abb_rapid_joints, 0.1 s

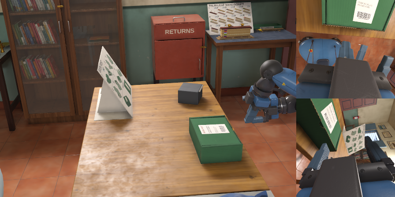R joints -27 -31 106 -95 -38 13, 426 -189 143, 97 -18 -14, 14 -3 99, 94. L joints -36 11 103 7 -98 36, 452 -83 160, 17 -27 -95, -5 -96 26, 0. Torso joints 737. Base. Camera 915 1076 788, -6 -91 -41, -100 8 -4
T_ROB_R: MoveAbsJ [-27.4,-30.6,106.2,-95.4,-37.6,13.1], vmax, fine, tool0;
T_ROB_R: g_MoveTo 93.9;
T_ROB_L: MoveAbsJ [-35.8,11.3,103.5,6.7,-97.6,36.1], vmax, fine, tool0;
T_ROB_L: g_MoveTo 0.0;
Set_torso [736.7];
Set_base [0.0,0.0,0.0];

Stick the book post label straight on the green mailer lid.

T_ROB_R: MoveAbsJ [-23.0,-32.1,108.9,-95.4,-33.3,11.7], vmax, fine, tool0;
T_ROB_L: MoveAbsJ [-34.6,5.9,114.7,7.2,-103.8,35.7], vmax, fine, tool0;
T_ROB_L: g_MoveTo 0.2;
Set_base [0.1,-0.1,0.0];
